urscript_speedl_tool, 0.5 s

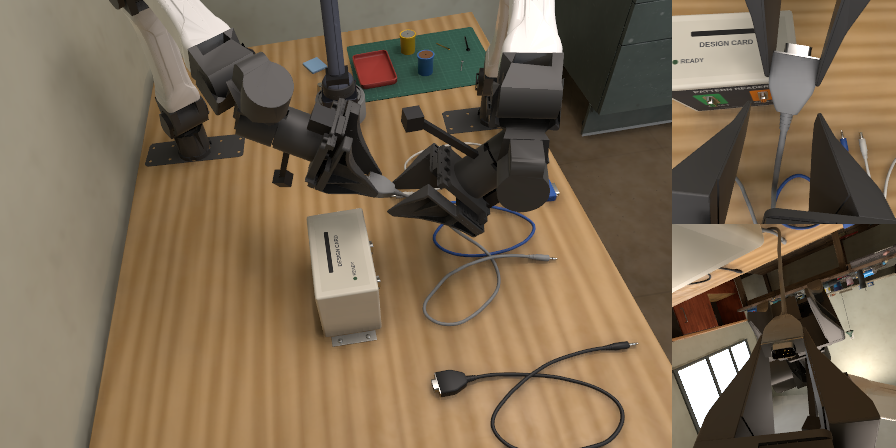R -8 540 535, 89 42 -14, 21 -10 97, 30. L 27 565 530, -71 70 4, 13 9 99, 54. Camera 709, -8 76 65, 99 10 0

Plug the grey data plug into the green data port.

speedl(in_tool([0.012, -0.007, 0.002, 0.02, -0.18, 0.72]), a=5) # right
rq_move(186) # right
speedl(in_tool([0.030, -0.010, -0.017, 0.46, 0.04, 0.39]), a=5) # left
rq_move(73) # left
